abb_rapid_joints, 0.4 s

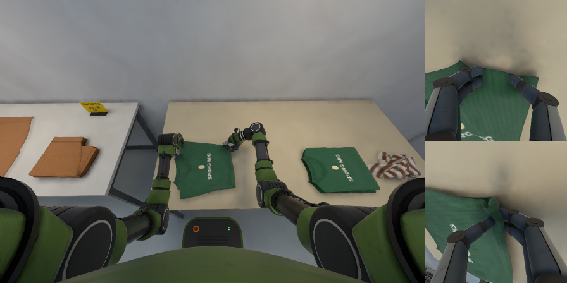R joints 2 19 69 60 -92 86, 576 -99 832, 0 34 -94, 2 -94 -34, 0, tips 0 -8 142, 12 9 145, -12 9 145. L joints 0 5 91 8 -57 168, 570 209 821, 0 0 -100, 98 -17 0, 44, tips 0 31 146, 12 -30 147, -12 -30 147. Torso joints 669. Base. Head 0 57. Camera 104 0 1661, 54 0 -84, 0 -100 0
T_ROB_R: MoveAbsJ [2.3,18.7,69.4,59.6,-91.9,86.3], vmax, fine, tool0;
T_ROB_R: g_MoveTo 0.0;
T_ROB_R: Set_thumb [0.0,-7.9,142.0];
T_ROB_R: Set_index [11.5,9.3,144.9];
T_ROB_R: Set_middle [-11.5,9.0,144.8];
T_ROB_L: MoveAbsJ [0.2,5.4,91.5,7.8,-57.3,168.0], vmax, fine, tool0;
T_ROB_L: g_MoveTo 44.5;
T_ROB_L: Set_thumb [0.0,31.3,145.5];
T_ROB_L: Set_index [11.5,-30.2,146.6];
T_ROB_L: Set_middle [-11.5,-30.3,146.8];
Set_torso [669.3];
Set_base [0.0,0.0,0.0];
Set_head [0.1,57.4];

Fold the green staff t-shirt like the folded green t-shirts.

T_ROB_R: MoveAbsJ [2.3,18.8,69.3,59.6,-91.9,86.3], vmax, fine, tool0;
T_ROB_R: Set_thumb [0.0,14.3,129.4];
T_ROB_R: Set_index [11.5,-9.1,135.6];
T_ROB_R: Set_middle [-11.5,-8.7,135.8];
T_ROB_L: MoveAbsJ [0.2,5.5,90.5,7.9,-56.4,167.9], vmax, fine, tool0;
T_ROB_L: g_MoveTo 44.8;
T_ROB_L: Set_thumb [0.0,32.0,145.8];
T_ROB_L: Set_index [11.5,-30.5,146.7];
T_ROB_L: Set_middle [-11.5,-29.2,146.8];
Set_base [0.0,0.1,0.0];
Set_head [-0.1,57.5];
